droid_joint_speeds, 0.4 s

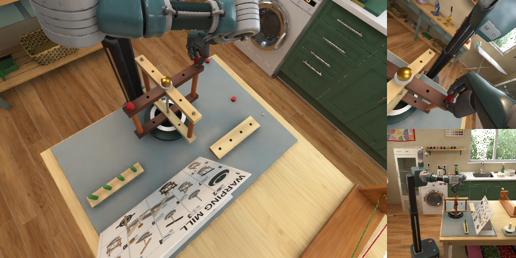R joints 94 50 -103 96 125 -92 -111, 430 -173 273, 1 0 -100, -91 42 -1, 15, tips 15 33 124, 21 63 125, 3 63 126, -12 59 122, -28 60 110. Torso joints 898. Base. Camera 584 -604 726, -11 41 -91, 89 44 9

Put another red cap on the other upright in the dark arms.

[-0.02, -0.02, 0.00, -0.06, -0.01, -0.03, -0.05, 1.00, 0.000, 0.000, 0.000, 0.000, 0.000, 0.000, 0.000, 0.000, 0.000, 0.000, 0.000, 0.000, 0.000, 0.000, 0.000, 0.000, 0.000, 0.000, 0.000]
